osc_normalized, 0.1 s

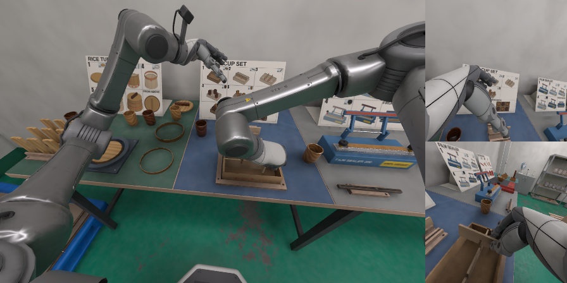R 481 -129 97, 38 -6 -92, 0 -100 6, 0, tips 17 40 134, 26 57 136, 7 57 135, -11 47 60. L 652 32 332, 17 -79 -59, -99 -12 -11, 104, tips 9 10 133, 25 -112 135, 7 -113 135, -11 -113 131. Base. Head 6 43. Camera 138 10 496, 72 8 -69, 11 -99 0

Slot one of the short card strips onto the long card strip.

[0.000, 0.005, -0.021, 0.000, 0.000, 0.000, 1.00, 0.000, 0.000, 0.000, 0.000, 0.000, 0.000, 0.000, 0.000, 0.000, 0.000, 0.000, 0.000, 0.000, 0.000, 0.000, 0.000, 0.000, 0.000, -1.00, 0.000, 0.000, 0.000, 0.000, 0.000, 0.000, 0.000, 0.000, 0.000, 0.000, 0.000, 0.000, 0.000, 0.000, 0.000, 0.000, 0.000]
